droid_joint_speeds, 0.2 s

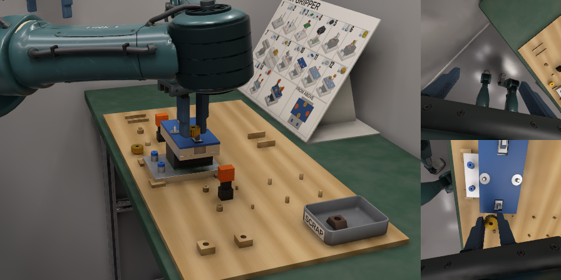R joints 115 75 -113 121 -84 88 -25, 371 -328 123, 0 0 -100, 94 -35 0, 23. L joints 116 35 -98 87 -70 98 -128, 489 169 254, 0 0 -100, 0 -100 0, 110. Torso joints 328. Base. Camera -336 -853 484, 75 52 -40, 57 -82 1

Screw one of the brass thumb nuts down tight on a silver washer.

[-0.01, -0.25, -0.01, -0.24, 0.08, -0.08, -1.96, 0.84, 0.01, 0.00, 0.00, 0.00, 0.00, 0.01, 0.00, 0.00, -0.003, 0.000, 0.000, 0.00]
